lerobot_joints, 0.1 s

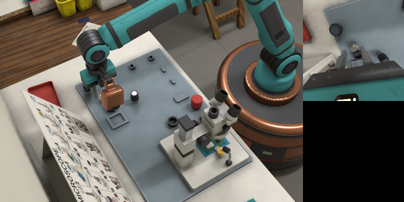R joints 7 23 82 0 75 -96, 872 -96 67, 0 0 -100, -100 1 0, 42. Camera 1164 743 1183, -30 -51 -80, -85 53 -2
{"j1.pos": 6.8, "j2.pos": 22.8, "j3.pos": 81.9, "j4.pos": 0.3, "j5.pos": 75.2, "j6.pos": -96.1, "grip.pos": 38}

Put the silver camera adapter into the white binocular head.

{"j1.pos": 6.8, "j2.pos": 22.9, "j3.pos": 82.1, "j4.pos": 0.3, "j5.pos": 74.9, "j6.pos": -96.1, "grip.pos": 38}
